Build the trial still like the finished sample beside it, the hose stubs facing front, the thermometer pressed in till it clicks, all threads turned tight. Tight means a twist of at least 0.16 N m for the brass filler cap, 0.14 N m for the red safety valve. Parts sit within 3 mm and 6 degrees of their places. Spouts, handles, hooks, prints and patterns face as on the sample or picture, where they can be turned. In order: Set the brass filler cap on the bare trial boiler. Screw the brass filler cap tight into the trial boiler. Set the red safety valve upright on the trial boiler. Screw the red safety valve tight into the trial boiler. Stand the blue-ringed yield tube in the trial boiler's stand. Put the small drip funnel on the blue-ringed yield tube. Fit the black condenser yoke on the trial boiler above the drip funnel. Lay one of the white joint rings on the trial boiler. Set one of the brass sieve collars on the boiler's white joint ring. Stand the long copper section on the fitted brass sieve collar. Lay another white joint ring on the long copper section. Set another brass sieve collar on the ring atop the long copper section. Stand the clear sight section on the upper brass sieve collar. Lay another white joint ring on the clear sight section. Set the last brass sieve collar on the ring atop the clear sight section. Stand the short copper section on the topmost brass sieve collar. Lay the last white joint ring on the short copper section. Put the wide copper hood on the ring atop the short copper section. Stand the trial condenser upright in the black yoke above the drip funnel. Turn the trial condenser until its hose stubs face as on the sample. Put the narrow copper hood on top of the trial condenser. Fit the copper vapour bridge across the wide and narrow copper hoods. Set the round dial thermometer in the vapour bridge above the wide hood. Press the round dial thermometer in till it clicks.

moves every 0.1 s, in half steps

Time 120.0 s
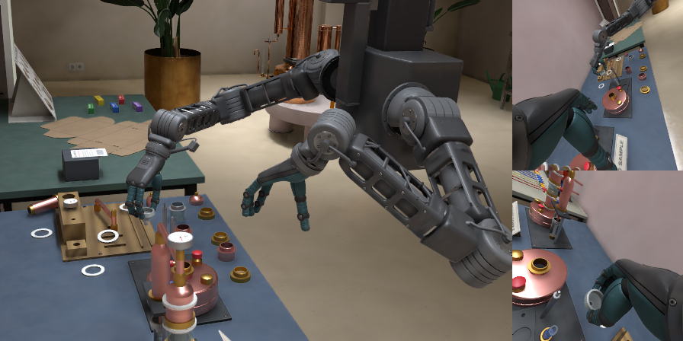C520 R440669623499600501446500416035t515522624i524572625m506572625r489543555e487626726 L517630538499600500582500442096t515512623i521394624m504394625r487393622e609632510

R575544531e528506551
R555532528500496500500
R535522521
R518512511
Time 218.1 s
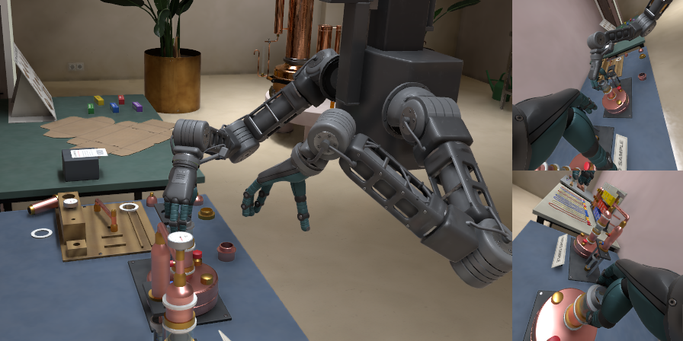C520 R464664591498600498481498402040t515519624i523573625m506574625r490542556e493645697 L517630538499600500582500442096t515512623i521394624m504394625r487393622e609631510

Rt500509499i500496500m500495499
Rt501500500i500499500m500499500
Rt500498500i500502500m500502500
Rt500496500i500504500m500504500
Rt500491500i500511500m500511500r500499502
Rt500491500r500499505
Rt500494500r500498506
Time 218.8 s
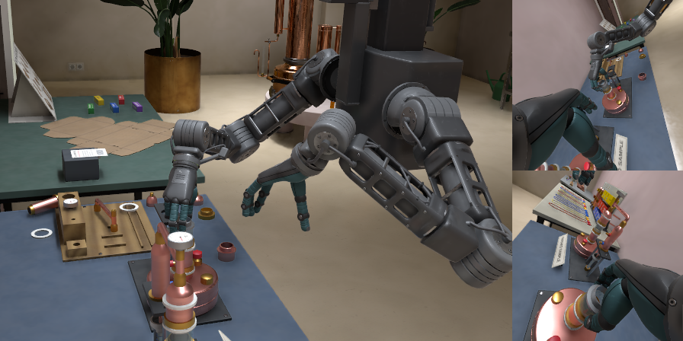C520 R464664591498600498481498402059t515510624i524583626m506584626r490541559e493645697 L517630538499600500582500442096t515512623i521394624m504394625r487393622e609631510

Rt500498500r500499506
Rr500499504
Rr500500503
R500494500
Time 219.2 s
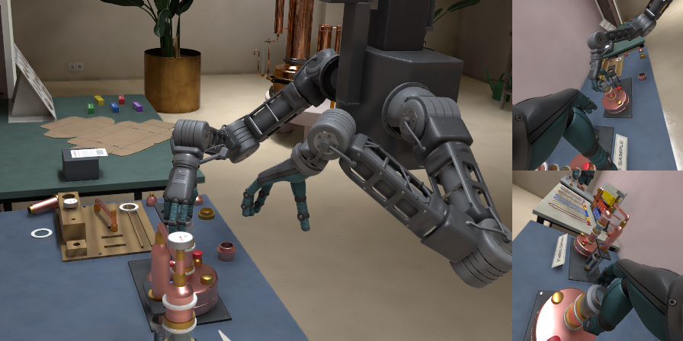C520 R464664591498600498481498402063t515508624i524585626m506586626r490540565e493645697 L517630538499600500582500442096t515512623i521394624m504394625r487393622e609631510

R500484500
R500468500
R500454500
R500450500
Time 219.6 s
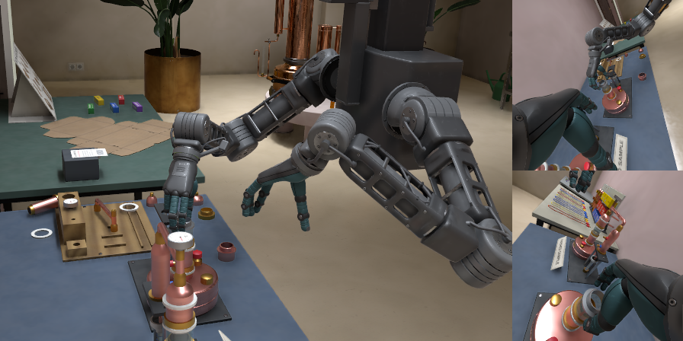C520 R464658591498600498481498402063t515508624i524585626m506586626r490540566e491643696 L517630538499600500582500442096t515512623i521394624m504394625r487393622e609631510

R498460500
R500476500
R500490500
hold
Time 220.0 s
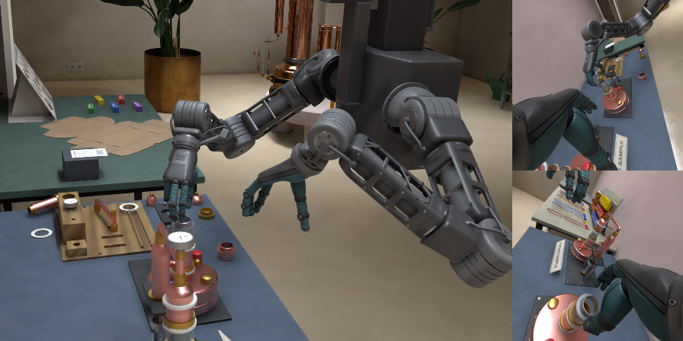C520 R464653591499600498481498402063t515508624i524585626m506586626r490540566e490641695 L517630538499600500582500442096t515512623i521394624m504394625r487393622e609631510

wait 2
Ri500501500m500499499
Rt500496501i498506501m499488496
Rt500488500i495513500m499470481
Rt500483499i493517498m499464464
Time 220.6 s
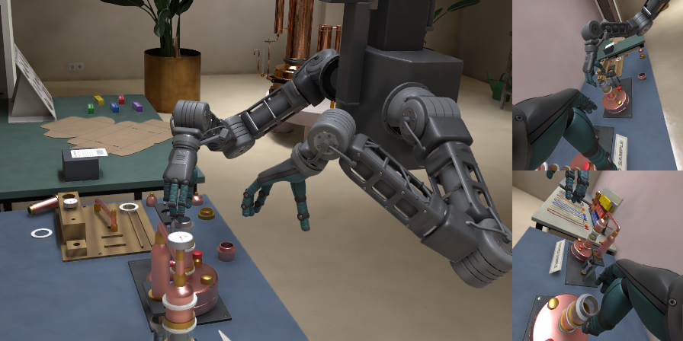C520 R464653591498600498481498402064t515503625i522592626m506570619r490540566e490641695 L517630538499600500582500442096t515512623i521394624m504394625r487393622e609631510

Rt500485498i494513497m500474461
Ri498507498m500490472
Ri498503499m501496486
Ri499501500m501498493
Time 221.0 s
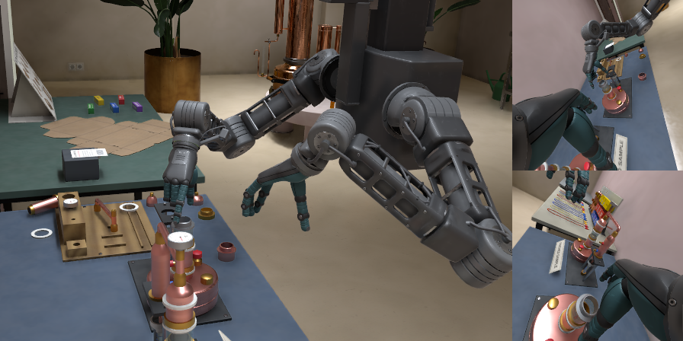C520 R464653591498600498481498402072t515488623i516606623m505545578r490540566e490641695 L517630538499600500582500442096t515512623i521394624m504394625r487393622e609631510

hold
Rm500500498
Rt500502501i500497501
R496498508500502500500t500511501i500488502
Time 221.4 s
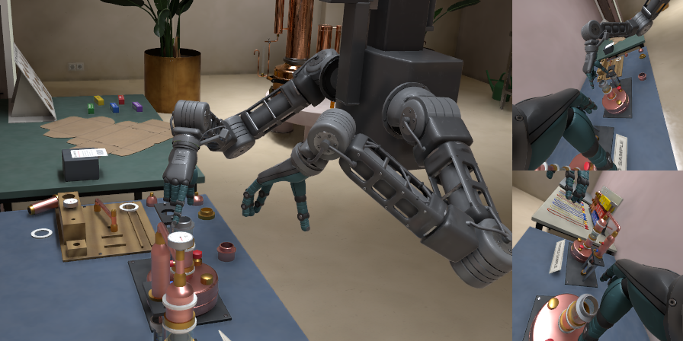C520 R464653591499600498481498402071t515488623i515605624m506543574r490540566e490641695 L517630538499600500582500442096t515512623i521394624m504394625r487393622e609631510

R491494520t500512501
R482492543500506500500t500513501i500487497
R474488565500508500500i500489491
R467490587500512500500i500493493
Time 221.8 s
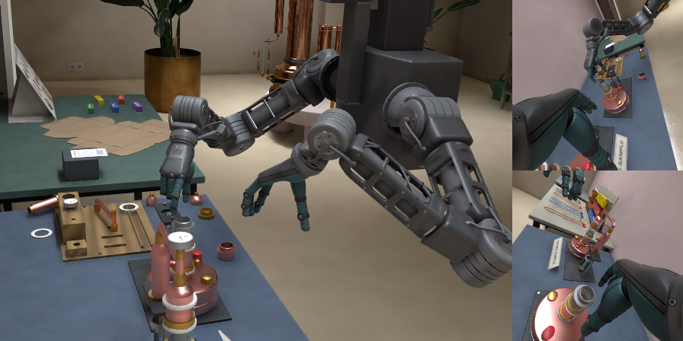C520 R461651599498600498477498403046t515504626i515587622m506543574r490540566e490641701 L517630538499600500582500442096t515512623i521394624m504394625r487393622e609631510

R464496601500512500500t500500497i500496493
R462506607502514498500t500504493
R462514607502514498500
R462520603500514498500t500503493
